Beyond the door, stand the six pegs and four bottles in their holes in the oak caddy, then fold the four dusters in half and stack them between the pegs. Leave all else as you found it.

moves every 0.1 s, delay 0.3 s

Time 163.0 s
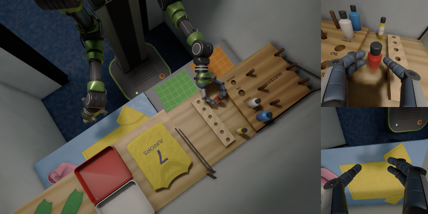C579 R407793295500600500582500557060t500461645i512538646m488538646e411738390 L561748310561542433426500433037t500527646i512473646m488473647e503740436

Lt500495500i500504500m500505500
Lt500500499i500504501m500500499
Lt500497499i500501500m500502499
Lt500491497i500505498m500507498
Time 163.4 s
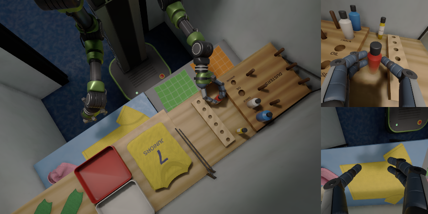C579 R407793295500600500582500557060t500461645i512538646m488538646e411738390 L561748310561542433426500433027t500522646i512477646m488478647e503740436

Lt500485495i500509497m500511497
Lt500484494i500511496m500513496
hold
hold
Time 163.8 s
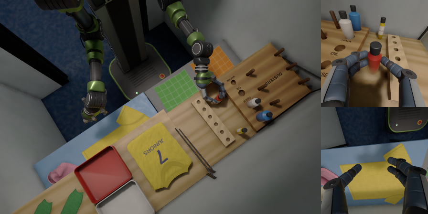C579 R407793295500600500582500557060t500461645i512538646m488538646e411738390 L561748310561542433426500433025t500521645i512478647m488478646e503740436

Lt500486495
hold
hold
hold
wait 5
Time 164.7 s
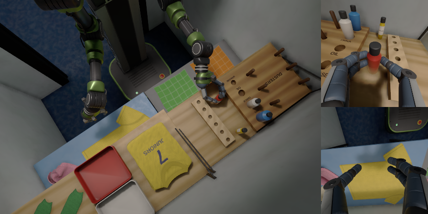C579 R407793295500600500582500557060t500461645i512538646m488538646e411738390 L561748310561542433426500433025t500520645i512478646m488478646e503740436

L500490501
L501480501
L507467503500499500500
L514460504500498500500
L526463507500496500500
L535471509500495500500
L544482512500494500500
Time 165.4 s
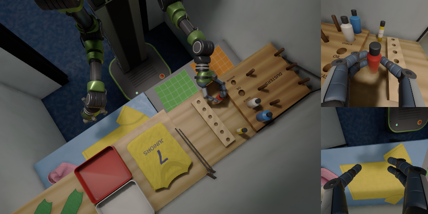C579 R407793295500600500582500557060t500461645i512538646m488538646e411738390 L562741310561542433426500433025t500520645i512478646m488478646e504740434

L549492514500494500500
L550502515500495500500
L547510515500496500500
L538515512
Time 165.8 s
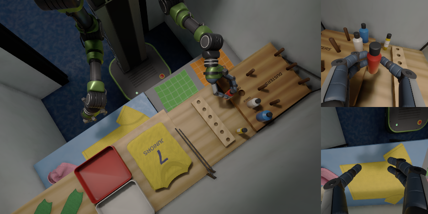C579 R407793295500600500582500557060t500461645i512538646m488538646e411738390 L574732313564542436430500429025t500520645i512478646m488478646e508739429

L527517510500498499500
L515512506
hold
L501502502
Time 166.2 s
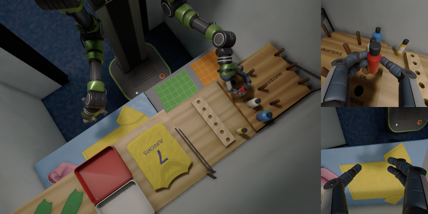C579 R407793295500600500582500557060t500461645i512538646m488538646e411738391 L589735317567542439432500426025t500520645i512478646m488478646e511739427

Li500512496
hold
hold
L499500501
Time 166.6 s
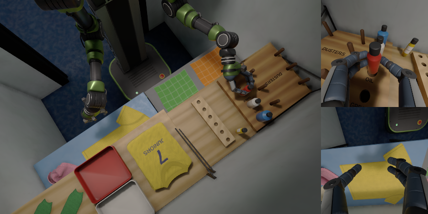C579 R407793295500600500582500557060t500461645i512538646m488538646e411738391 L591738318568542439433500426025t500520645i512478646m488478646e511739428

L498501502
L498502502
L498503502
L499504502
L499505501
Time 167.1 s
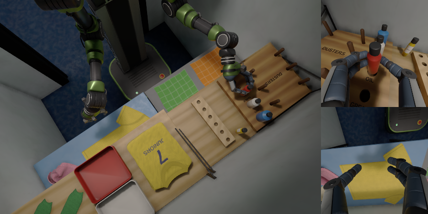C579 R407793295500600500582500557060t500461645i512538646m488538646e411738391 L591739319568542439433500426025t500520645i512478646m488478646e510739428

L500506501
L500506501
L499506501
L499506501
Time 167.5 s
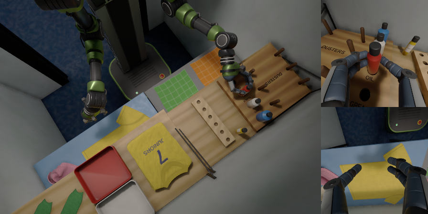C579 R407793295500600500582500557060t500461645i512538646m488538646e411738391 L591740319568542439433500426025t500520645i512478646m488478646e510739428

L499506501
L500505501
L500505501
L500505501
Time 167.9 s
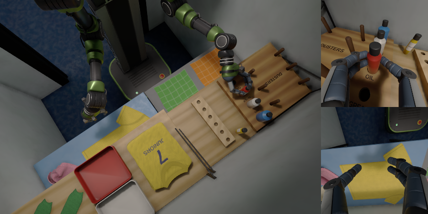C579 R407793295500600500582500557060t500461645i512538646m488538646e411738391 L591743319568542439433500426025t500520645i512478646m488478646e510739429

L499506501
L499506501t500487496
L499506501
L499505501
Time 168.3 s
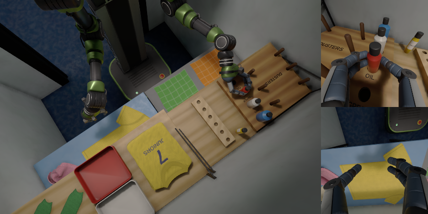C579 R407793295500600500582500557060t500461645i512538646m488538646e411738391 L591745319568542439433500426025t500520645i512478646m488478646e509739429

L499505502
L499499501
hold
hold
